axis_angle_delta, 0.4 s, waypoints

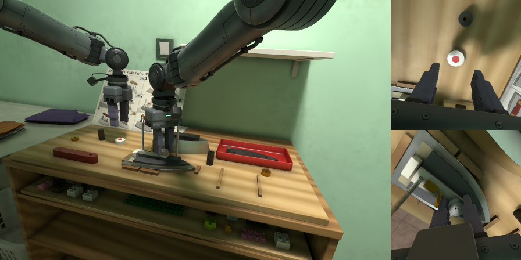R 320 -2 71, 0 0 -100, 80 -60 0, 24. L 414 207 105, 0 0 -100, 100 2 0, 52. Base. Camera -204 -221 321, 92 22 -31, 25 -97 7

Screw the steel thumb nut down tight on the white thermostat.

right position: 0.0 0.0 0.0; rotation: 0.00 0.00 1.00 4.6; gripper: 3.7
left position: 0.0 -0.1 0.1; rotation: 0.20 -0.52 -0.83 0.2
base: 0.0 0.0 0.0
